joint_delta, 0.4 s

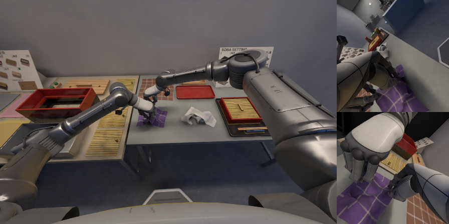R joints 85 28 -95 81 112 -31 -28, 660 81 897, -2 3 -100, 10 99 3, 0, tips 17 43 134, 26 58 136, 6 58 135, -11 51 132. L joints 39 42 -43 115 75 -69 -37, 560 90 896, 14 -4 -99, 11 99 -2, 0, tips 17 -42 134, 24 -59 135, 6 -58 135, -11 -53 132. Torso joints 759. Base. Head -3 50. Camera 134 -3 1453, 64 -3 -77, -5 -100 0

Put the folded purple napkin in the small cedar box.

R524521508528496483517500t501516494i498490496m500495498r500501500 L523507513520515482534499t500493498i500504499m500503499r500500500 B500500500 E500500
